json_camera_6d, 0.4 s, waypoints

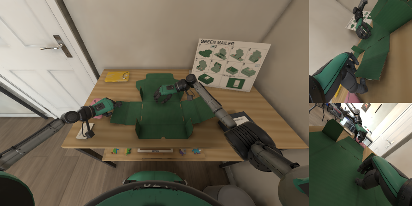R 35 -9 648, -32 59 74, -95 -20 -25, 20, tips 15 29 125, 21 65 126, 4 65 125, -12 65 122, -28 67 109. L -227 41 606, 14 18 97, -78 62 -1, 29, tips 16 -17 107, 16 -78 108, 6 -44 74, -10 -40 66, -21 -39 60. Base. Head 1 45. Camera 519, 0 -64 -77
{"right": {"position": [0.035, -0.009, 0.648], "rotation": [0.000, 0.785, -0.620, -0.946, -0.201, -0.254], "gripper": 0.020, "thumb": [0.015, 0.029, 0.125], "index": [0.021, 0.065, 0.126], "middle": [0.004, 0.065, 0.125], "ring": [-0.012, 0.065, 0.122], "little": [-0.028, 0.067, 0.109]}, "left": {"position": [-0.227, 0.041, 0.606], "rotation": [0.610, 0.759, -0.229, -0.781, 0.625, -0.008], "gripper": 0.029, "thumb": [0.016, -0.017, 0.107], "index": [0.016, -0.078, 0.108], "middle": [0.006, -0.044, 0.074], "ring": [-0.010, -0.040, 0.066], "little": [-0.021, -0.039, 0.060]}, "base": [0.000, 0.000, 0.000], "head": [0.012, 0.789]}

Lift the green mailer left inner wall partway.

{"right": {"position": [0.036, 0.002, 0.661], "rotation": [0.000, 0.778, -0.628, -0.944, -0.207, -0.257], "gripper": 0.035, "thumb": [0.013, 0.014, 0.127], "index": [0.021, 0.065, 0.126], "middle": [0.004, 0.064, 0.125], "ring": [-0.012, 0.065, 0.122], "little": [-0.028, 0.067, 0.109]}, "left": {"position": [-0.207, 0.024, 0.588], "rotation": [0.632, 0.730, -0.261, -0.751, 0.660, 0.025], "gripper": 0.026, "thumb": [0.021, -0.019, 0.105], "index": [0.016, -0.078, 0.108], "middle": [0.006, -0.043, 0.074], "ring": [-0.010, -0.041, 0.066], "little": [-0.021, -0.039, 0.060]}, "base": [0.000, 0.000, 0.000], "head": [0.009, 0.788]}
